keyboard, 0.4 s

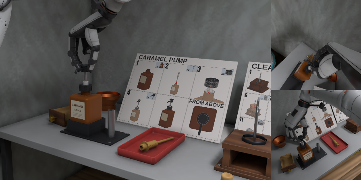R -172 159 1077, 1 100 0, -87 1 50, 19, tips 22 46 176, 33 84 177, 8 87 177, -14 59 80, -31 59 73. Camera 400, 0 22 98, 100 -2 0

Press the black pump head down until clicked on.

> a1 f6 s2 e7 x16 thumb 0 8 -4 index 0 -5 -1 middle -1 -5 -2
